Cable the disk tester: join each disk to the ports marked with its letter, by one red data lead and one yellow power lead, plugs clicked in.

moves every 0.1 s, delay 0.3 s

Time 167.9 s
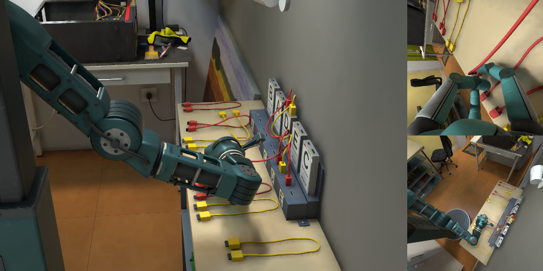C528 R505659512481564574503576435017t500522624i512507650m488507650e459603455

R504476488496507488500
R508473483494510488500
R512472480494514489500
R514475477494516491500
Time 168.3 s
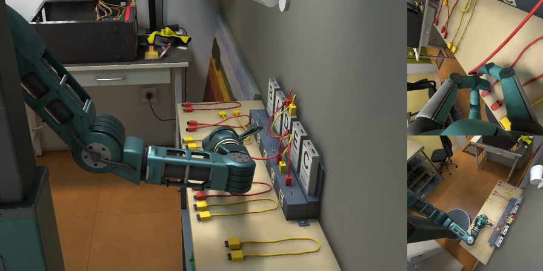C528 R506652509492568573510574433017t500522625i512507650m488507650e450609454

R515477476494517492500
R516479475494517493500
R517480475495518495500
R518481474496519495500
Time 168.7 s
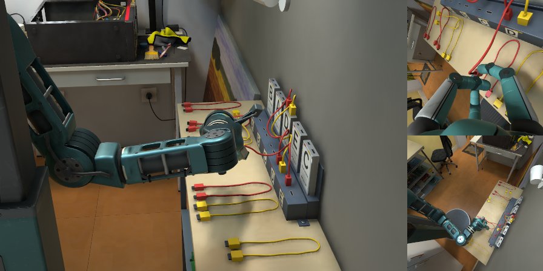C528 R512641500516574565505565424017t500522624i512507650m488507650e438615451

R517482475498519495500
R516483476498519496500
R513485480499519496500
R510487484500519495500
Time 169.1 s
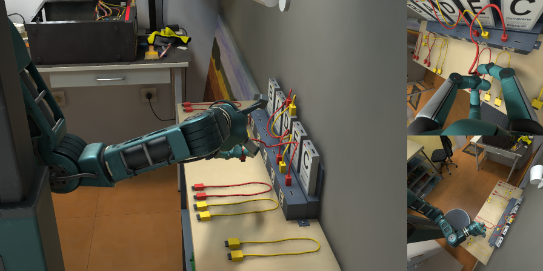C528 R519633489538576553489560421017t500522624i512507650m488507650e433617450

R507491489500517496500
R505494493500514497500
R503496497500509497500
hold
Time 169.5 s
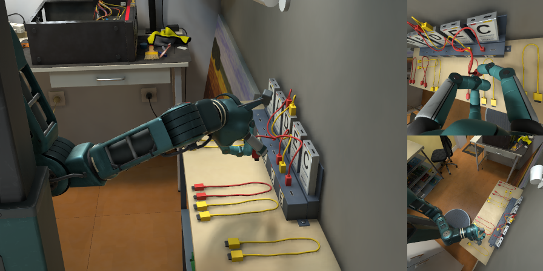C528 R525626480555574539471561426017t500522625i512507650m488507650e428619450

R500500500
hold
hold
hold
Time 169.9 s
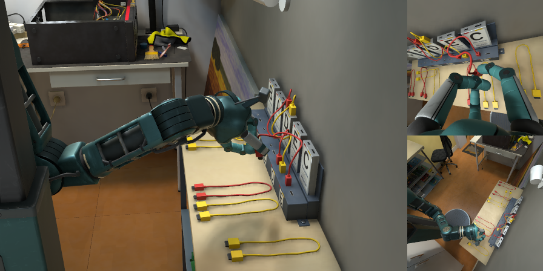C528 R526625479561572533465562429017t500522624i512507650m488507650e424620451

hold
B501500500
B507500500
B519500500
B532500501
B544500501
B553500501
